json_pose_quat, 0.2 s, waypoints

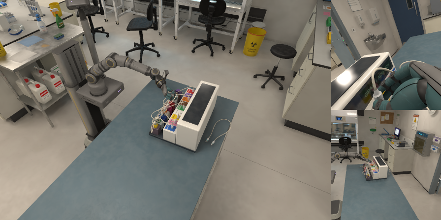R 756 32 1095, 89 21 -41, 20 -98 -6, 8, tips 13 29 104, 19 50 105, 6 49 105. Base. Camera 1164 -838 1977, -34 60 -72, 88 48 -1
{"arm": {"position": [0.756, 0.032, 1.095], "rotation": [0.080, -0.838, -0.069, -0.535], "gripper": 0.008, "thumb": [0.013, 0.029, 0.104], "index": [0.019, 0.050, 0.105], "middle": [0.006, 0.049, 0.105]}, "base": [0.000, 0.000, 0.000]}

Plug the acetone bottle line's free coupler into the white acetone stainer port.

{"arm": {"position": [0.801, 0.014, 1.039], "rotation": [0.064, -0.838, -0.102, -0.533], "gripper": 0.000, "thumb": [0.015, 0.044, 0.098], "index": [0.018, 0.041, 0.102], "middle": [0.004, 0.042, 0.102]}, "base": [0.000, 0.001, 0.001]}
